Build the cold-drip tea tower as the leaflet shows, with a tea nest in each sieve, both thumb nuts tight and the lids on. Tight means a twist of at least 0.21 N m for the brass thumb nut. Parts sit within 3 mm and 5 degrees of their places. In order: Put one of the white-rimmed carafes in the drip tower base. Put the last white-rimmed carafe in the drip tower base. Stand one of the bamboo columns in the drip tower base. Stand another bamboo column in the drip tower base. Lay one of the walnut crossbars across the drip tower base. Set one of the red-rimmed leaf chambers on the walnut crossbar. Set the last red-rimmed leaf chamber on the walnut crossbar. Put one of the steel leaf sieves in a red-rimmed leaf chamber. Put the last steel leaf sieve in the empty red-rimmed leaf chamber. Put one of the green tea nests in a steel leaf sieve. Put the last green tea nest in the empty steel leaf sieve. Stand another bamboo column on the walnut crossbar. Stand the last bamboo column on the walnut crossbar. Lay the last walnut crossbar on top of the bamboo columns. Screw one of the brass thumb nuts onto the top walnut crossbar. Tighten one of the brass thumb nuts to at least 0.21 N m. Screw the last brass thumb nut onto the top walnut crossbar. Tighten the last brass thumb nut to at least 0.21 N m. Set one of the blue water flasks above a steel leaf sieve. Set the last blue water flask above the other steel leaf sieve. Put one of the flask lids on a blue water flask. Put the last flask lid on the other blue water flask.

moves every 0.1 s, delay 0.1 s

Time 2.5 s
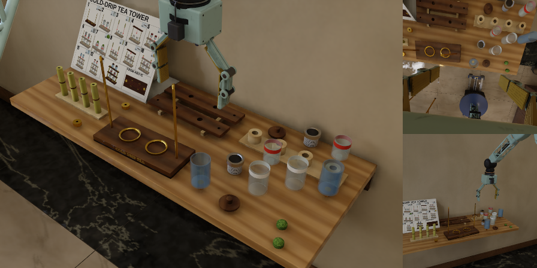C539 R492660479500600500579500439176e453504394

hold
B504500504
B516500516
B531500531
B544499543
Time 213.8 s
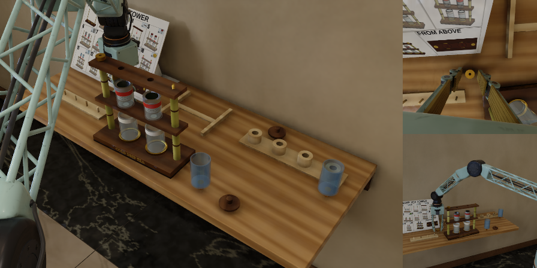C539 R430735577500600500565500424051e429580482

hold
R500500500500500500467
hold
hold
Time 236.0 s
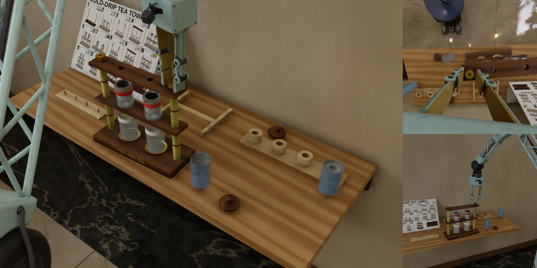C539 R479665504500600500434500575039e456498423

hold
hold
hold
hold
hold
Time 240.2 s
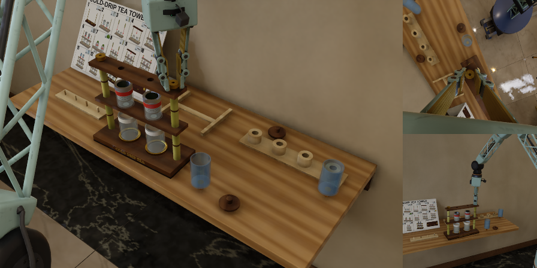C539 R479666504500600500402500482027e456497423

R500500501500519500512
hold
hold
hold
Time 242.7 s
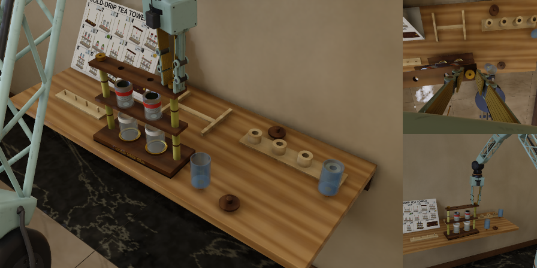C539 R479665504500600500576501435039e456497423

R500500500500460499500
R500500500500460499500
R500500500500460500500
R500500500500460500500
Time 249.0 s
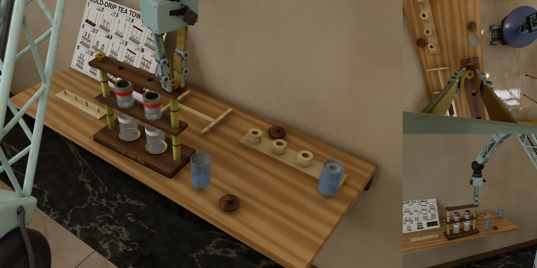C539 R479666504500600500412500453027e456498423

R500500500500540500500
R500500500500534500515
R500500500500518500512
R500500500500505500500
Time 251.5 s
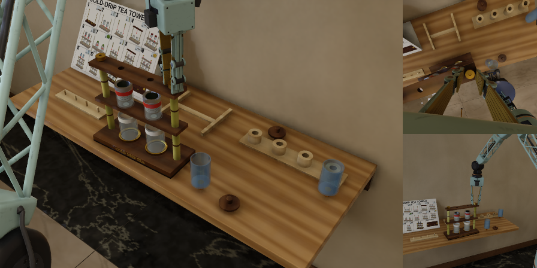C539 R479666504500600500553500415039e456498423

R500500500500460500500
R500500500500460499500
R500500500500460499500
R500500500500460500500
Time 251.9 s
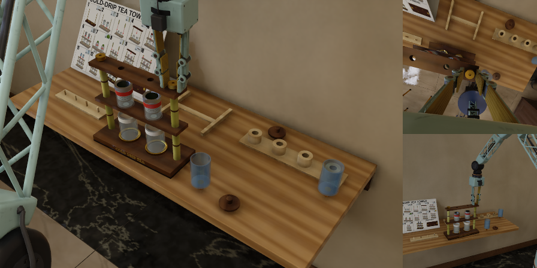C539 R479666504500600500595500468039e456498423

R500500500500460500500
R500500500500459500500
R500500500500459500500
R500500500500460500500
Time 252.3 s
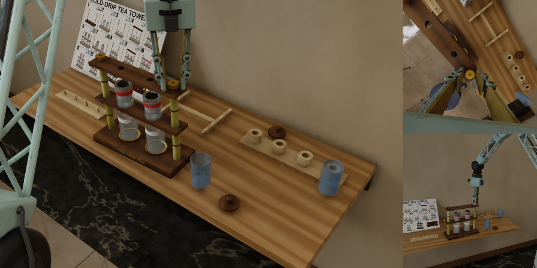C539 R479666504500600500598500521039e456498423

R500500500500460500500
R500500500500460500500
R500500500500460500500
R500500500500460500500
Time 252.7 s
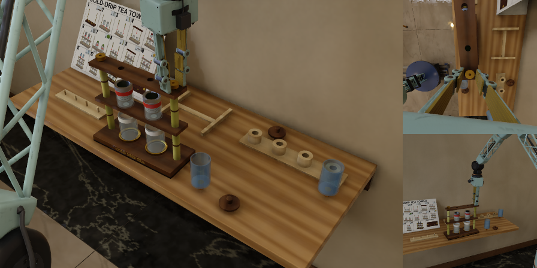C539 R479666504500600500568500574039e456498423

R500500500500460500500
R500500500500459500500
R500500500500459500500
R500500500500460500500
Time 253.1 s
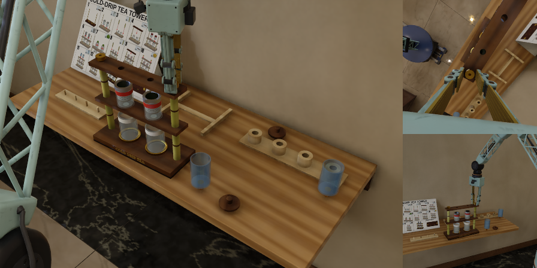C539 R479666504500600500512500599039e456498424

R500500500500460500500
R500500500500460500500
R500500500500460500500
R500500500500466500500
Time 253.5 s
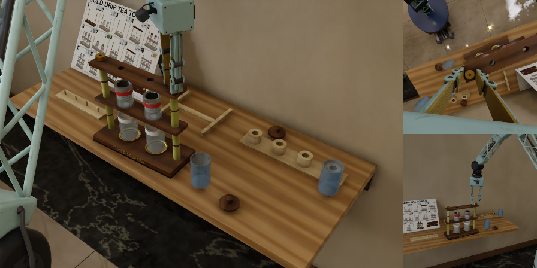C539 R479666504500600500447500585039e456498424

R500500500500482500500
R500500500500495500500
hold
R500500500500501500479
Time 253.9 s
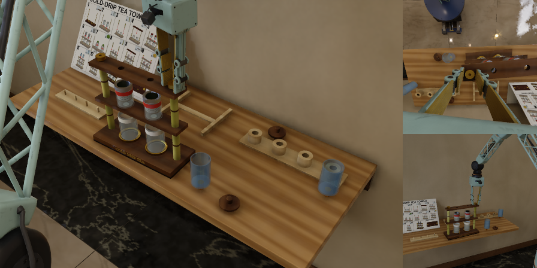C539 R479666504500600500433500574039e456498424

hold
hold
hold
hold
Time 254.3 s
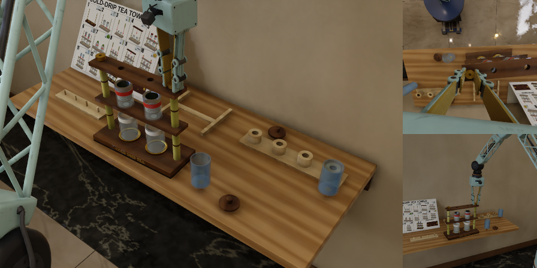C539 R479666504500600500434500575027e456498424

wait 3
R500500501500517500500
R500500501500534500500
R500500500500540500500
R500500500500540500500
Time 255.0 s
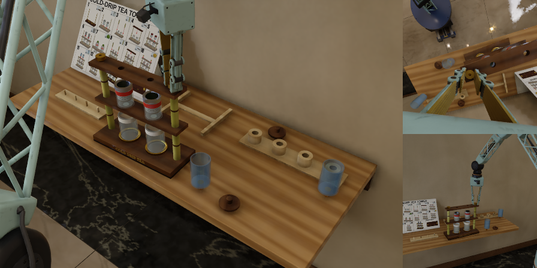C539 R479666504500600500461500592027e456498424

R500500500500540500500
R500500500500540500500
R500500500500541500500
R500500500500541500500
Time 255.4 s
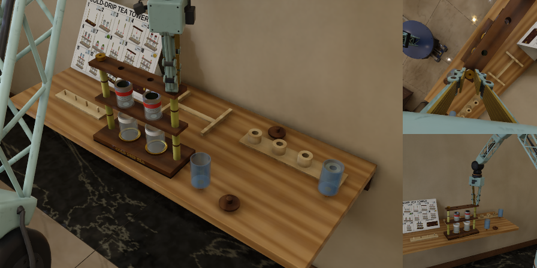C539 R479666504500600500521500598027e456498424

R500500500500540500500
R500500500500540500500
R500500500500540500500
R500500500500540500500
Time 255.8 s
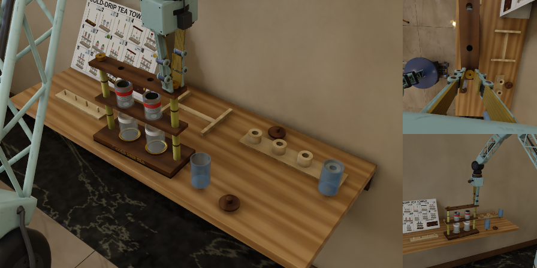C539 R479666504500600500574500568027e456498424

R500500500500540500500
R500500500500540500500
R500500500500540500500
R500500500500540500500
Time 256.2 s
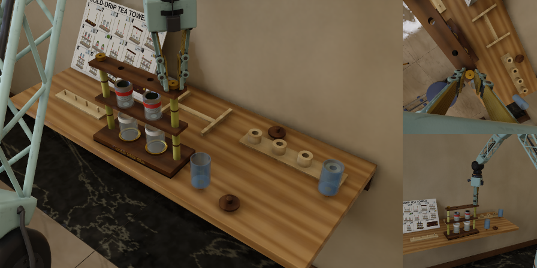C539 R479666504500600500600500505027e456498423

R500500500500540500500
R500500500500540500500
R500500500500541500500
R500500500500541500500
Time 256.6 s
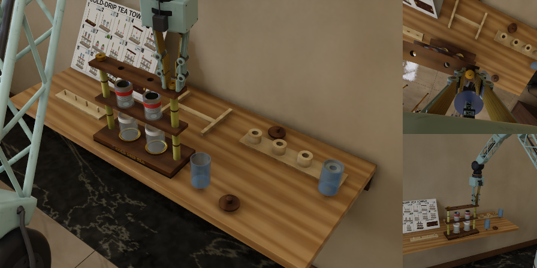C539 R479666504500600500589500454027e456498423

R500500500500540500500
R500500500500540500500
R500500500500540500500
R500500500500540500500
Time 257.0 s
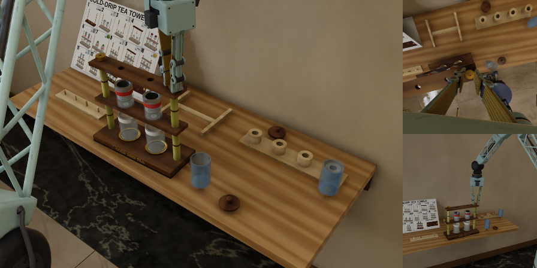C539 R479666504500600500546500411027e456498424

R500500500500540500500
R500500500500540500500
R500500500500540500500
R500500500500540500500
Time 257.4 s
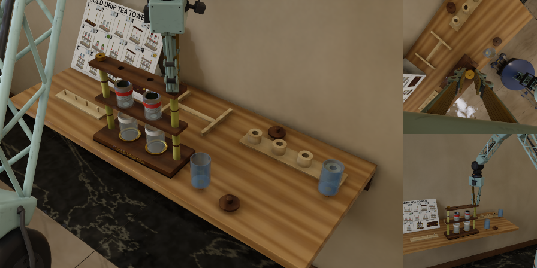C539 R479666504500600500486500401027e456498424

R500500500500540500500
R500500501500540500500
R500500501500541500500
R500500501500541500500
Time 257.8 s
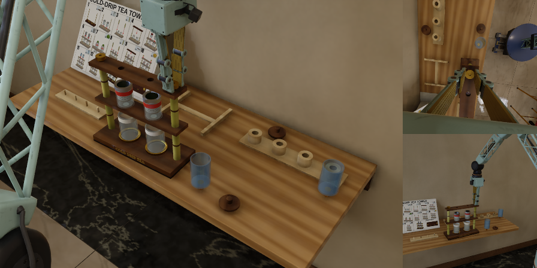C539 R479666504500600500427500432027e456498424

R500500500500541500500
R500500501500533500500
R500500501500518500500
R500500500
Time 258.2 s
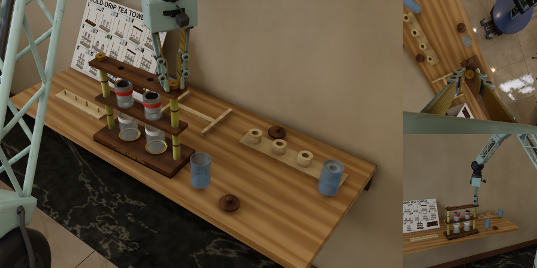C539 R479666504500600499404500470028e456498424

R500500500501501500500
hold
hold
R500500500500501500516
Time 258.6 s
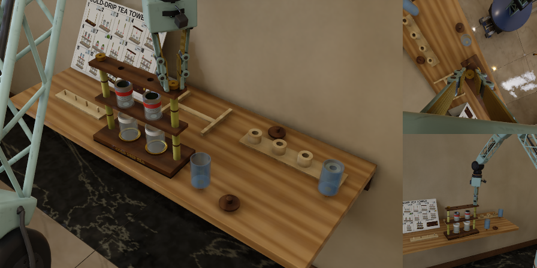C539 R479666504500600500404500471028e456498424

hold
hold
hold
hold
hold
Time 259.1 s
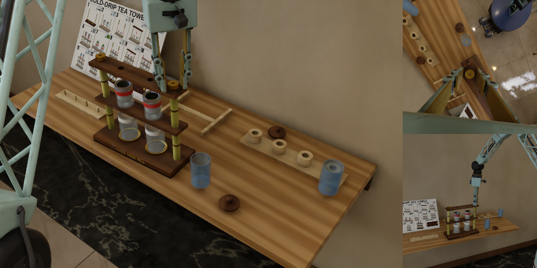C539 R479666504500600500404500471044e456498423

hold
hold
R500500500500500500474
hold
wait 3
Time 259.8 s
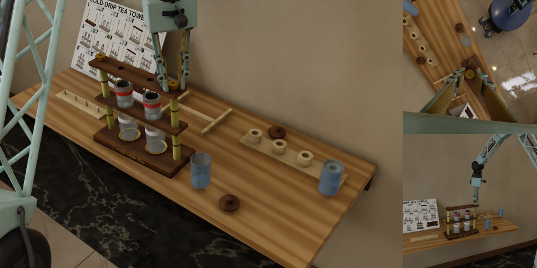C539 R479666504500600500404500472029e456498423

hold
R500500500500508500500
R500500500500524500500
R500500500500529500500
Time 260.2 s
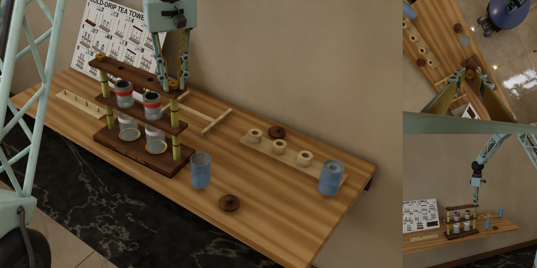C539 R479666504500600500401500487029e456498423

R500500500500518500500
hold
hold
R500500500500500500515
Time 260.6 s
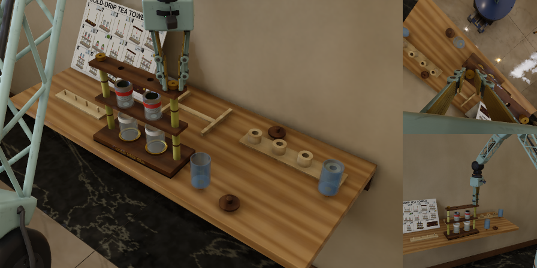C539 R479666504500600501400500502029e456498423

hold
hold
hold
hold
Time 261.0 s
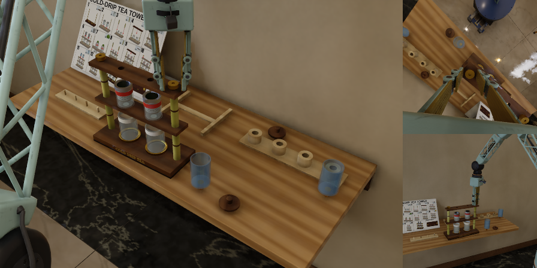C539 R479666504500600501400500502044e456498423

hold
R500493500
R500486500500499500500
R500476499500492500500
R502472497499483500500
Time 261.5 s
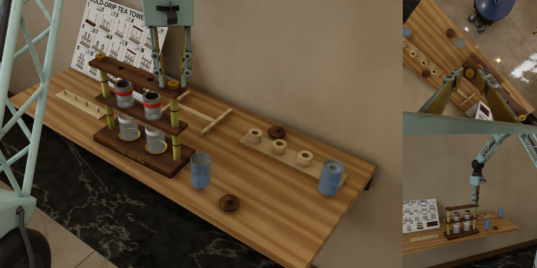C539 R479662503500600501400500500044e456496422

R506473491499475500500
R511480485500471500509
R514491478500469500500
R516500476499469500516
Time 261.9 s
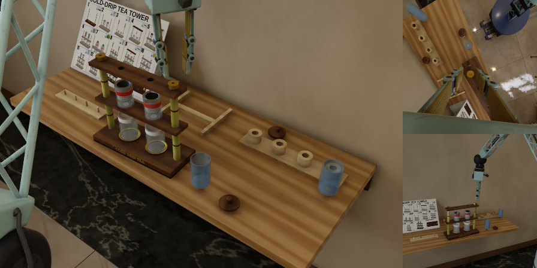C539 R483652497500600501410501457045e456489412

R517508476499469500500
R517512477499469500512
R515515477499469500500
R513518480499469499508
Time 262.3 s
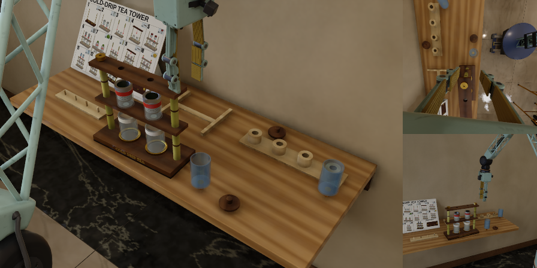C539 R490656488499600501435500424068e459488409

R511522483499469499500
R510525485499469499505
R509527488499469499500
R507527489500469500500
